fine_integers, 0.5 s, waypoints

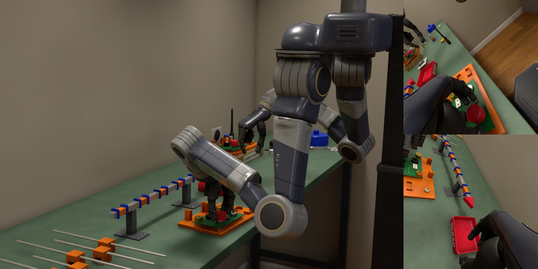R 401 -260 140, 0 0 -100, 71 70 0, 17, tips 15 25 124, 15 70 126, 6 43 74, -10 40 66, -21 39 59. L 323 118 52, -2 -3 -100, 8 100 -3, 43, tips 15 -18 124, 24 -75 125, 6 -76 125, -10 -40 65, -21 -38 58. Base. Camera -312 1389 533, 47 -86 -19, -88 -48 1
40127,-25986,13962,12111,28985,1,1664,1510,2509,12401,1499,7021,12564,647,4326,7406,-988,4014,6611,-2111,3917,5924,32288,11817,5168,-1300,-31229,472,4266,1527,-1774,12414,2428,-7512,12526,609,-7567,12540,-978,-4015,6513,-2107,-3814,5778,0,0,0

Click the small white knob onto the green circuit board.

40133,-25965,13942,12111,28984,-3,1629,1502,2531,12399,1484,7029,12548,641,4343,7407,-994,4022,6606,-2082,3909,5930,36680,4871,10794,562,-31241,409,4270,1496,-1696,12412,2397,-7508,12520,603,-7551,12544,-987,-4026,6561,-2111,-3924,5896,1,1,-1
